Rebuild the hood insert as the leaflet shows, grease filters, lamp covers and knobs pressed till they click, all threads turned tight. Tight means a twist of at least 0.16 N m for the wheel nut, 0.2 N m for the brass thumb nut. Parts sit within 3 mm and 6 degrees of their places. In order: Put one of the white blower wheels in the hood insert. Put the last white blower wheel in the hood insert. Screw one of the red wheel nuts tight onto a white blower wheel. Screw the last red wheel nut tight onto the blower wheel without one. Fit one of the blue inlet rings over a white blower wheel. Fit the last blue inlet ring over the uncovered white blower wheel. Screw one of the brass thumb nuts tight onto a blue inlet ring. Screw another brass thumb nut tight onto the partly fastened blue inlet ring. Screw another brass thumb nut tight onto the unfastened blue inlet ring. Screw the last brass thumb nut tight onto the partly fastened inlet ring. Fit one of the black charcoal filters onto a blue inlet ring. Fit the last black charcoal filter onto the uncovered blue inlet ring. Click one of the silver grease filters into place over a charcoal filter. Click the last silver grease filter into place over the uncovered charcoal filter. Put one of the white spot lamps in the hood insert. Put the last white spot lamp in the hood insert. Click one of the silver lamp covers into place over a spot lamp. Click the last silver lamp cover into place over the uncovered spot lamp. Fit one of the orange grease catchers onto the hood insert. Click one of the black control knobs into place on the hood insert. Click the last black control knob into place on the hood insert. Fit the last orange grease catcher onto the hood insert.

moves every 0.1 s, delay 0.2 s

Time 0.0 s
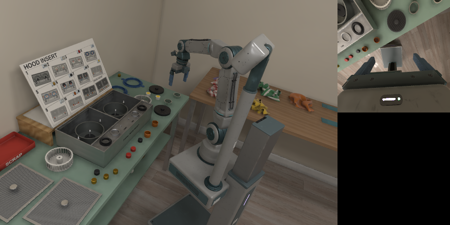C534 R545676592500600500575500567110e590596520

hold
R500497500
R500491500e500491500
R500483500e500482500
R500476500e500478500
R500475500e500479499
R500477500e500479499
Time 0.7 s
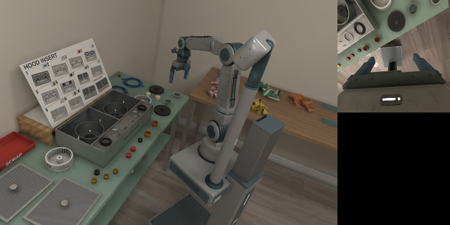C534 R545669592500600500575500567110e590590519

R500479500e500479500
R501482500e500479501
R500489500e500482502
hold
R500500500
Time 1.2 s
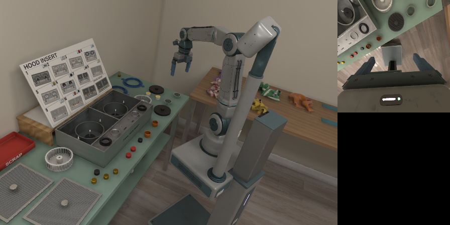C534 R545659592500600500575500567110e590579519

hold
hold
hold
B500500501
B501500504
B503500510
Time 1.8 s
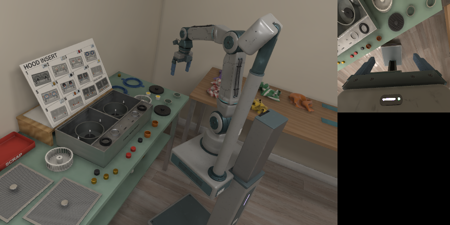C534 R545659592500600500575500567110e590579520

B506500517
B508500523
R499500500 B509500528
B510500533
B512500538
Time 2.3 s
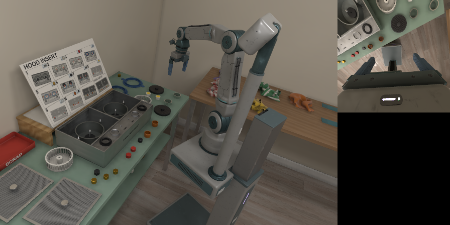C534 R538659591500600500571500571110e586579521

B514501544
B516501549
B517501552
B518501555
B520501561
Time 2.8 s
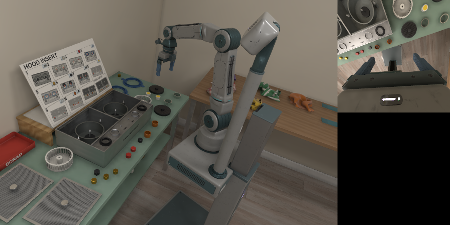C534 R518659583500600500559500581110e575579522

R499500499 B521501566
B522502569
B523502572
B524502575
B525502577
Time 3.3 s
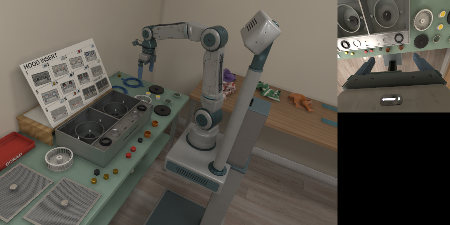C534 R490659566500600500538500593110e560579520

B526502580
B527502581
B528502583
B528502585
B528503586
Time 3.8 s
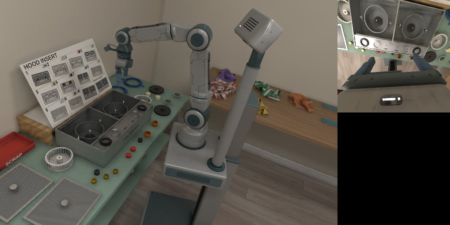C534 R462659536500600500509500600110e543579513

B528503587
B528503586
B528503584
B528503584
B527503583
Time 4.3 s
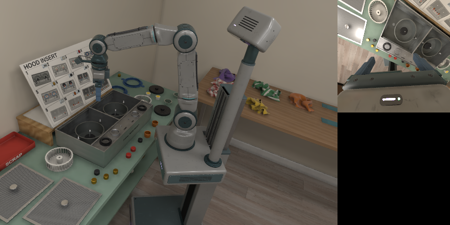C534 R444659496500600500476500597110e527579500

B527503582
B526503580
B526503578
B525503576
B524502573
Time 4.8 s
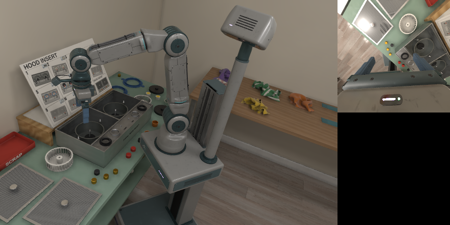C534 R439659454500600500447500585110e517579484

B523502570
B522502568
B521502566
B519502561
B518502556
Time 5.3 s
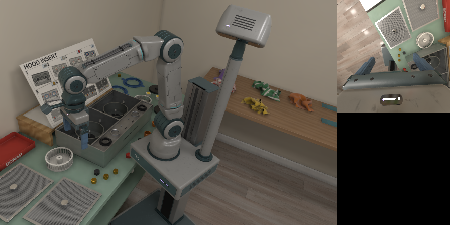C534 R445659417500600500426500567110e513579468

B517502552
B515502547
B513502542
R500499501 B512502538
R499500501 B511502533
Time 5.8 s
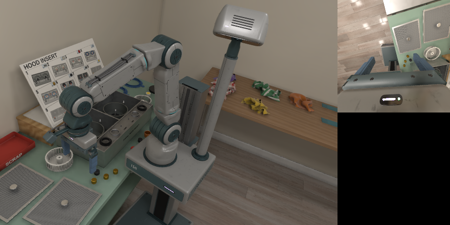C534 R457659392500600500414500551110e513579456

R499500500 B509501527
B507501521
B505501517
R499500501 B503501513
hold
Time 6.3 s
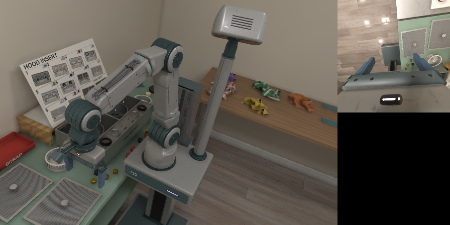C534 R464659381500600500409500542110e513579450

hold
hold
hold
hold
hold
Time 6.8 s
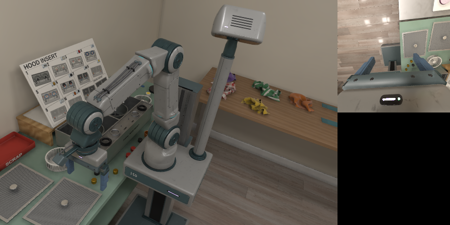C534 R465659379500600500409500541110e513579450

R493504506500501500460 B500500500
R484509513500503500460
R473515523500506500460
R464521531500509500475
R456527540500513500500
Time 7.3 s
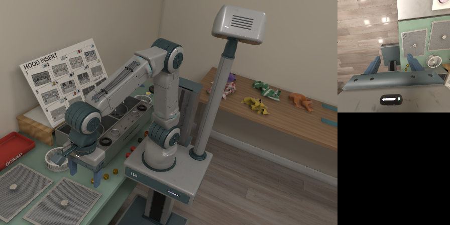C534 R460661383500600500410500543056e512579450

R451532546500517500500
R451534549500521500500
R453536551500523500500
R457538553500525500500
R461539554500526501500
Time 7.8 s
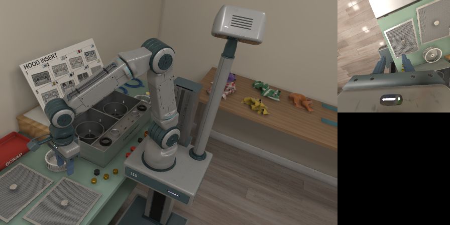C534 R439676403500600500424500565045e504580449

R465540556500526501500
R468542557500525500500
R471543559500524500500
R475542560500523501500
R479543560501521501500
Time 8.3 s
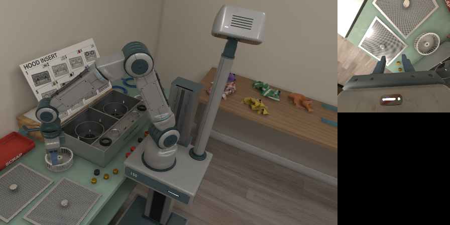C534 R418697433501600500462501593045e487586448

R481545557501518501500
R484545546500514500500
R489541533500509500500
R494533517500505501500
R498523506
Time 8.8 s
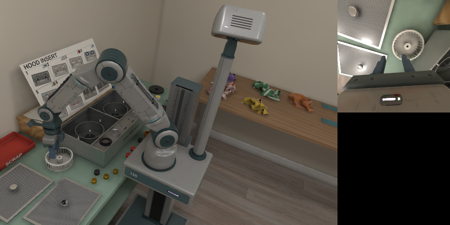C534 R407723465501600500500500600045e463601454

R500512501
hold
hold
hold
hold
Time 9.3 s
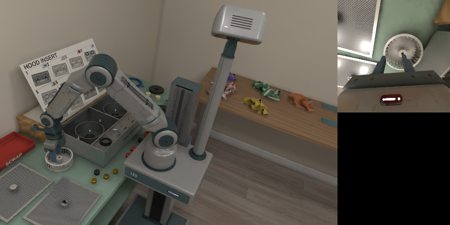C534 R406732468500600500502500600045e459604455

R500500500
R500501502
R500502504
R500502505
R501501505
R501501505
R500502506
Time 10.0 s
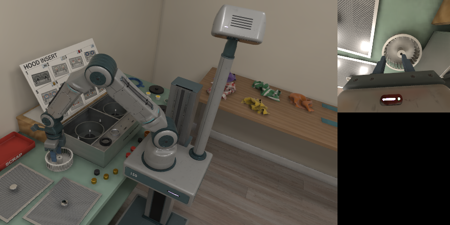C534 R406732470500600500502500600045e458605457

R500502506
R500502505
R501503504
R501504504
R501504504
